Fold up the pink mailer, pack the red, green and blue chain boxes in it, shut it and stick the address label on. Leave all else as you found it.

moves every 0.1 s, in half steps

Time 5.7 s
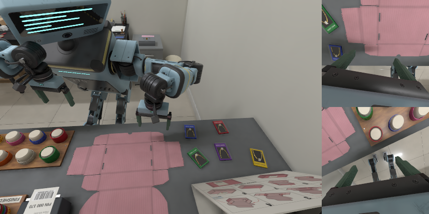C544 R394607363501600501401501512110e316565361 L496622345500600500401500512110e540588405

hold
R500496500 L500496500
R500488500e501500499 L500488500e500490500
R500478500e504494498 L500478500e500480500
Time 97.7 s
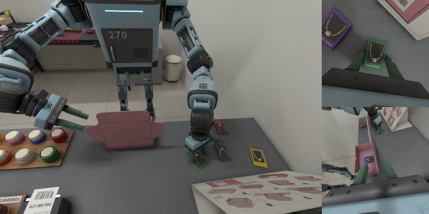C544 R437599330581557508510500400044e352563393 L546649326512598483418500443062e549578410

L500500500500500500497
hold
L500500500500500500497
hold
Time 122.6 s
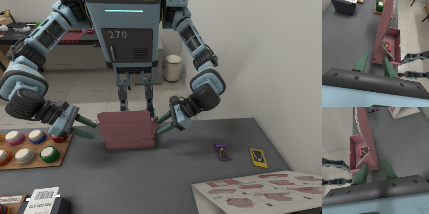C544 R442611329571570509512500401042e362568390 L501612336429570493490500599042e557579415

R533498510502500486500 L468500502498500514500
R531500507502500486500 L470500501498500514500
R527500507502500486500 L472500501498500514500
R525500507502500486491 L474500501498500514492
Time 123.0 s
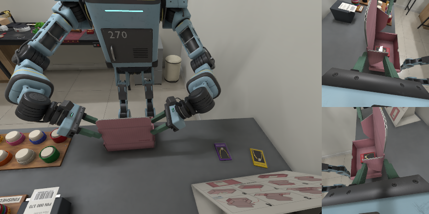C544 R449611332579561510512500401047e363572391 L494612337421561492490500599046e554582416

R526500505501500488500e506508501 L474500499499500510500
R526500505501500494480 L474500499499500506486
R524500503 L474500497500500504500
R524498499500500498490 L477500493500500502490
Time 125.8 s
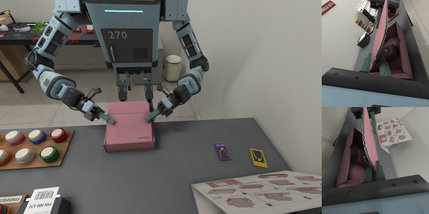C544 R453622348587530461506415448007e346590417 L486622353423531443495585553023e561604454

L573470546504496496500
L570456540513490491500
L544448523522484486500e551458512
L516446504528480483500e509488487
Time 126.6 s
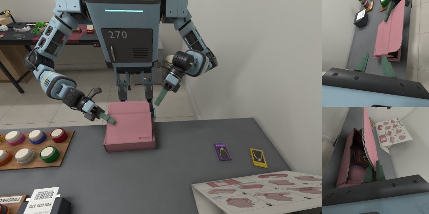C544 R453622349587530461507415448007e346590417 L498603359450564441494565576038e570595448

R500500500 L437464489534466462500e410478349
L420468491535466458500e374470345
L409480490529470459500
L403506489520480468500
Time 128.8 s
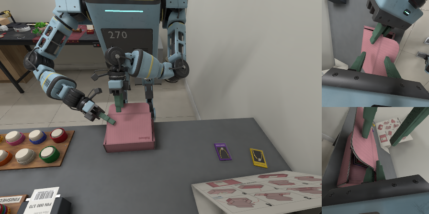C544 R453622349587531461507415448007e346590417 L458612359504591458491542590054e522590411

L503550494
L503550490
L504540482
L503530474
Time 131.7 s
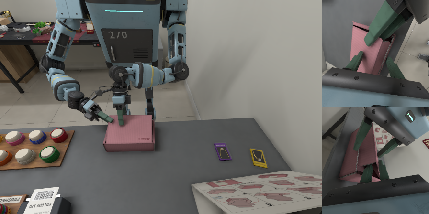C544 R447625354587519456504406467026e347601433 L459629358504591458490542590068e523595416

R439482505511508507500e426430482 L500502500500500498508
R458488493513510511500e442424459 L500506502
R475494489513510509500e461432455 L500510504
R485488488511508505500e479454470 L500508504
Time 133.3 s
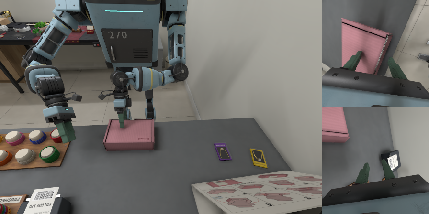C544 R418617318533566432506427432036e348588412 L458635361505590458491543590076e523598419

R467518376463530524500 L526444481506458515460
R473520396466524520500 L541466470508432523460
R486512444481514512500 L548474467507420527471
R496504485491504505500 L548474467509418527500
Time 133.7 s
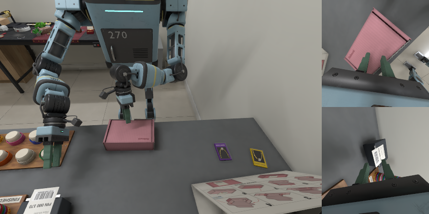C544 R413621298511554416506416446036e362592407 L466626355508593465448534578025e521597418

L546474467509420525500
R500504502 L544476467509420525500
L546474465507420525500
L546474467507420527500
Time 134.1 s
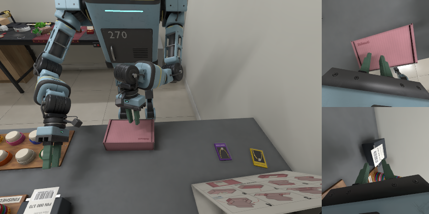C544 R412621298510553416506415448036e362592407 L476620348507597476407515535024e516596417

L544474467507420527500
L535478472506432521500e490484485
L518488484503464510500
L507496495
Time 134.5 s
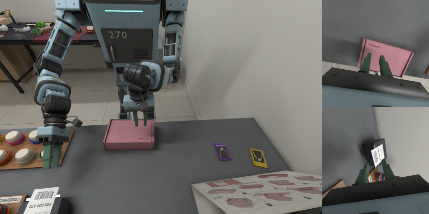C544 R413621298511553416506415448036e362592407 L483616343502598483400501491024e514593414

L500500500500500500500
L500500500
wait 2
R500498500
hold
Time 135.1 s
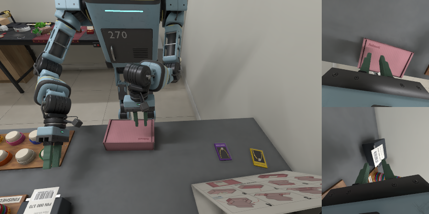C544 R413621298511553416507415448036e362592407 L483616342502598483401500490024e514593414

R500498502
hold
R500500500
R500502498
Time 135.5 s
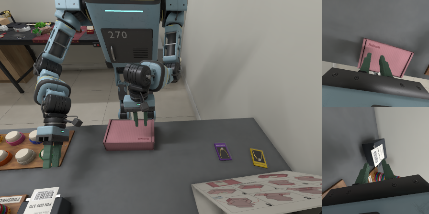C544 R413621298511553416507415448036e362592407 L483616342502598483401500490024e514593414

R494516477
R489532451500502500500
R490538443
R494532449
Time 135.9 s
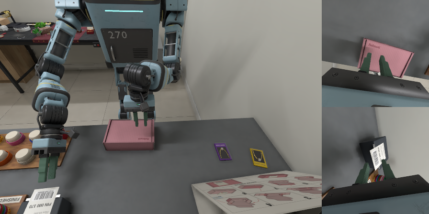C544 R411627288510553416506415448036e367591403 L483616342502598483401500490024e514593414

R496524459
R500518468
R502512480
R501504492
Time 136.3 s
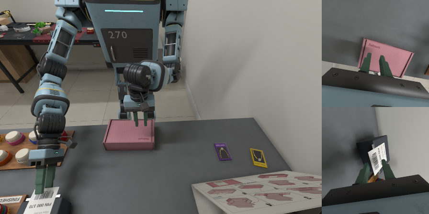C544 R411631283510553416506415448036e374588398 L483616342502598483401500490024e514593414

hold
R498500500500500500464
hold
R500500500
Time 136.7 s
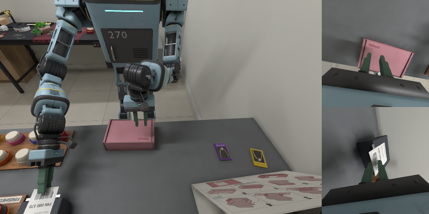C544 R411631283510553416506415448008e374588398 L483616342502598483401500490024e514593414

hold
hold
hold
hold
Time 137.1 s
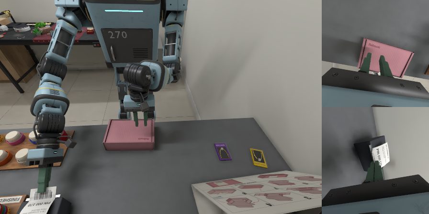C544 R411629282510551415505414449000e374588398 L483616343502598483401500490024e514593414

hold
R499512506
R499494510500500502500
R500470518490500501500
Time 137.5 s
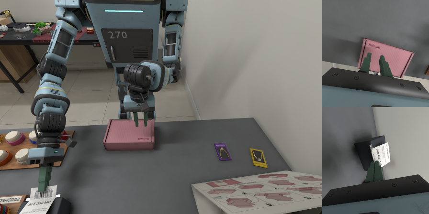C544 R411628283510550414506413451000e373589399 L483616342502598483401500490024e514594414

R500442520482500498500
R500434520480498498500
R500436520478498498500
R500438520478500498500
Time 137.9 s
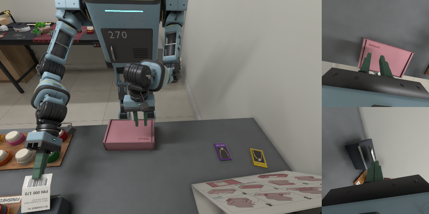C544 R410614288511536407504407465000e367593405 L483616342502598483401500490024e514593414

R500456514484500498500
hold
hold
hold
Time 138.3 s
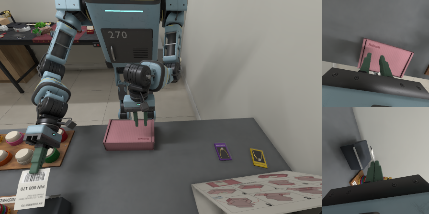C544 R410610289511531405504405469000e365594407 L483616342502598483401500490024e514593414

hold
hold
R527504549496500500500
R552510596494502499500
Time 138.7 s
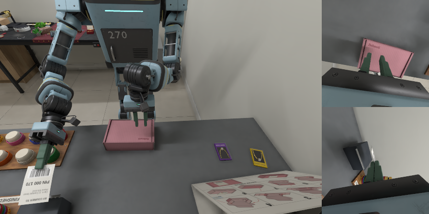C544 R414611295511529405504404471000e365596410 L483616342502598483401500490024e514593414

R561512619492502499500
R558506615492504497500e512552574
R558510615492504497500 L500500500
R558510613492502499500
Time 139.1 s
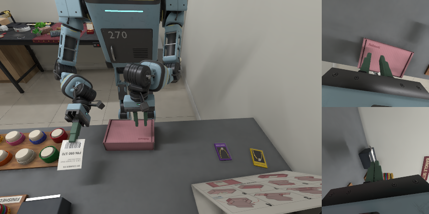C544 R426613320508524403502403476000e367608426 L483616342502598483401500490024e514593414

R560510613492502499500
R558508613492504499500
R558510613492504499500
R559510605492502499500e532524574
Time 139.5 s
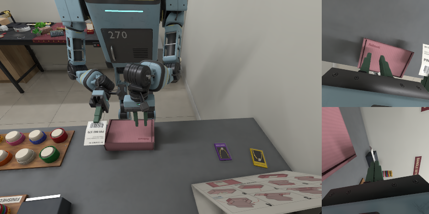C544 R438614344506519402501402481000e374616444 L483616342502598483401500490024e514594414

R572518576492502499500e547516549
R588526546492500499500e568512526 L494504497502500500500
R593532528492500499500e573508512 L465518492510504501500
R586534526492500499500 L431534486518506502500
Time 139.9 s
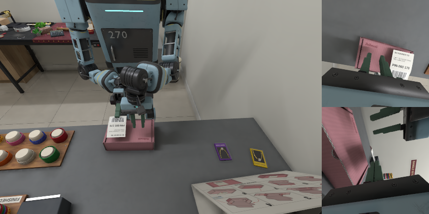C544 R457620354505513401501401487000e387619451 L478619341501599488400500491024e512592413

R564530519 L415536483522508502500
R543532515496500500500 L417534483520508500500e444436462
R525534507 L447522488514504502500e467450470
R512534503 L480510496e489478489
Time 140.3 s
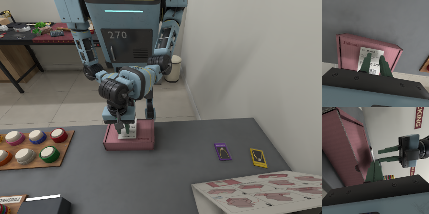C544 R465626357505510401500401490000e396619452 L465624339500600500400500495024e500580406

R504524500
hold
L500500500
hold
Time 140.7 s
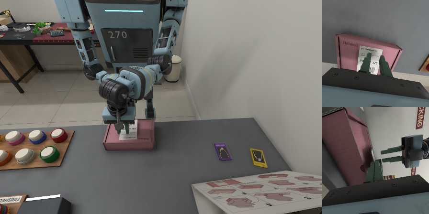C544 R465629357505510401501401490000e396619451 L464625339500600500400500495024e500580406

hold
hold
hold
L502498500
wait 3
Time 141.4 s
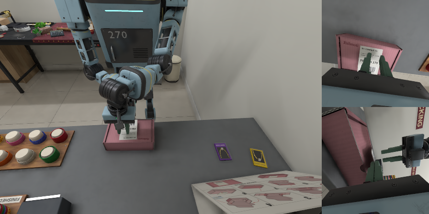C544 R465629357505510401501401490000e396619451 L465624339500600500400500495024e500580406

R496492502
R492486501
R486490500500502500500
R484500500500504500500 L500506500
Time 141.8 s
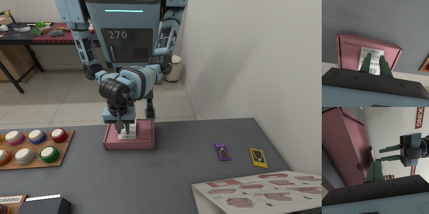C544 R463627357505510401500401490000e395619452 L465624339500600500400500495024e500580406

R490508501500504500500 L500526502
R496512500 L502548502
R500508500 L502546502
L500532500
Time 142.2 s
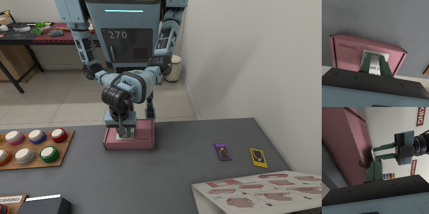C544 R462629357503510401500401490000e394619452 L465632339500600500400500495024e500582407

L498522500
R500500500500500500518 L500520500
L500520500
hold
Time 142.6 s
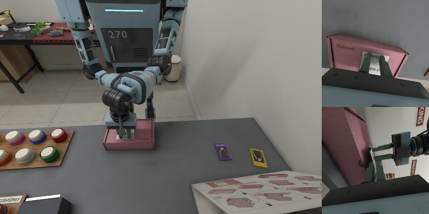C544 R462629357503510401500401490014e394619452 L465633339500600499400500495025e500582407

L500520502
R500500502
R499498530
R498496558500500500522
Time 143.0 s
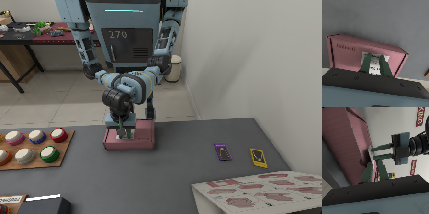C544 R462629360503510401500401490018e394619454 L465634339500600499400500495025e500582407

R498494574
R497502580 L500518502
R497504584e475502544 L500502502
R496492570e472500517 L499486508
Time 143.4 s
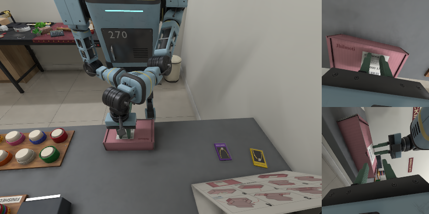C544 R461628377503510401501401490040e390620465 L465633339500600499400500495025e500583407

R497494542e480498502 L499484526
L499494542
L500522534
L501534512
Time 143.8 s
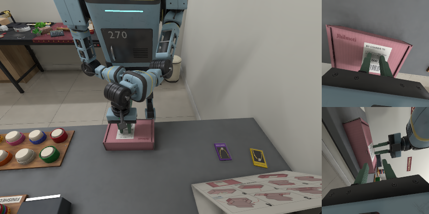C544 R461627382503510401501401490040e387620465 L465633346500600500400500495024e502589412

R500502498 L500524500
L500518500
R500502498 L500502502
L499484508
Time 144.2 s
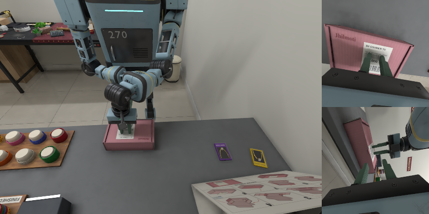C544 R461627382503510401501401490040e387620465 L465634346500600499400500495025e502589412

L499482526
L499494542
L500522532
L499534510
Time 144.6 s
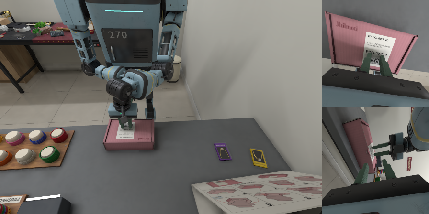C544 R461627382503510401501401490040e387620465 L464633352500600500400500495024e504594416

L498526500
L500518502
L500500504
L499484508
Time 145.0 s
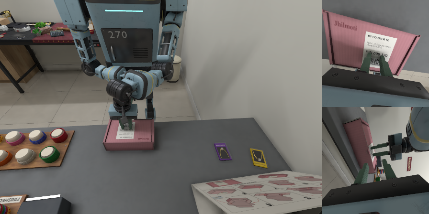C544 R461627382503510401501401490040e387620465 L464634352500600500400500495024e504594416

L499482526
L497494542
L498522532
L501536512
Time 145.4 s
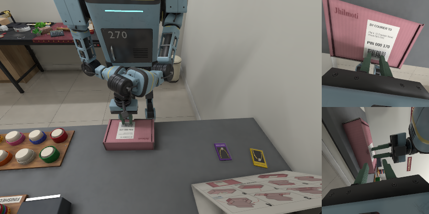C544 R461627382503510401501400490040e387620465 L464633359500600500400500495024e505598420

L502528500
hold
hold
hold
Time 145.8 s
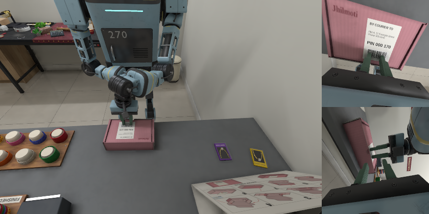C544 R461627382503510401501401490040e387620465 L464634359500600499400500495024e505599421

hold
hold
hold
R500500496
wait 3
L506486501502500500500
L516452502500500500536e515492488
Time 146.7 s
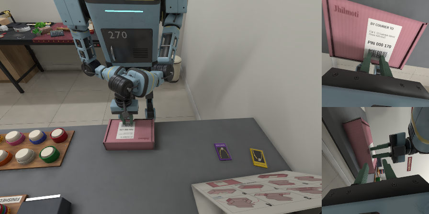C544 R461627382503510401501401490040e387620465 L464634359500600500400500495024e505599421

R500498498 L532428498496500500500e551482473
R500500500 L548434503494500499500e590472466
L568450505492500499500e608474474
L580458505490502501500e606480489
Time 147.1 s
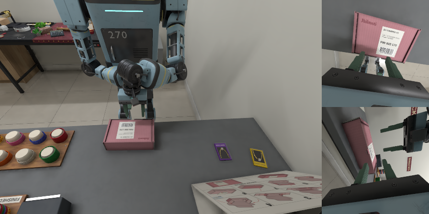C544 R461627382503510401501400490040e387620465 L474620359501600494400500495060e521594415

L584462505490502501500e598484503
L586460505488500499500e596476505
L584462505488500499500e604464505
L580466505490500499500e604456505
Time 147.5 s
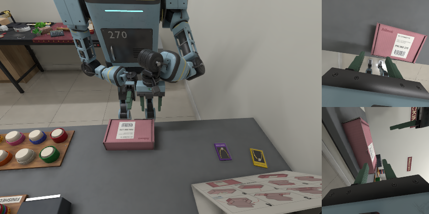C544 R461627382503510401501401490040e387620465 L495610360501599484400500496060e543589416

L550478501e566468503
L518492500498500500500e522486502
L498500500500500500500e502498500
hold
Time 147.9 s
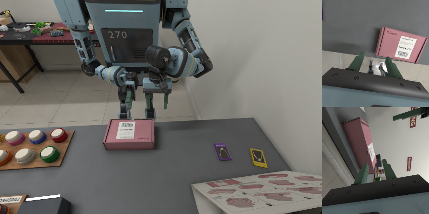C544 R461627382503510401501400490040e387620465 L499608360501598482400500496060e552585416

hold
hold
L500500500
hold
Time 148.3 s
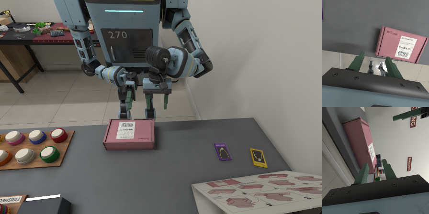C544 R461627382503510401501401490040e387620465 L499608360501598483400500495060e552585416

hold
hold
hold
hold
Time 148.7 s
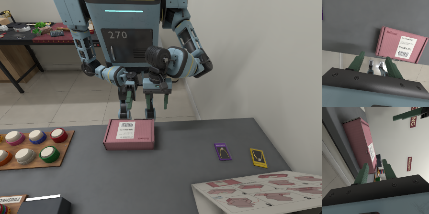C544 R461627382503510401501401490040e387620465 L499608360501598483400500495060e552585416

done
